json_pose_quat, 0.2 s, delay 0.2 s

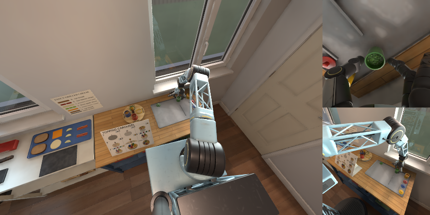R 835 -240 57, -1 -1 -100, 59 81 -1, 65, tips 0 -45 176, 30 123 158, 0 43 178, -30 123 158. Base. Camera 10 186 1168, 54 -13 -83, -24 -97 0
{"arm": {"position": [0.835, -0.240, 0.057], "rotation": [0.002, -0.310, -0.951, 0.005], "gripper": 0.065, "thumb": [0.000, -0.045, 0.176], "index": [0.030, 0.123, 0.158], "middle": [0.000, 0.043, 0.178], "ring": [-0.030, 0.123, 0.158]}, "base": [0.000, 0.000, 0.000]}

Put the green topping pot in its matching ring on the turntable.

{"arm": {"rotation": [0.001, -0.310, -0.951, 0.005], "gripper": 0.057, "thumb": [0.000, -0.040, 0.176], "index": [0.030, 0.125, 0.157], "middle": [0.000, 0.038, 0.178], "ring": [-0.030, 0.126, 0.156]}}
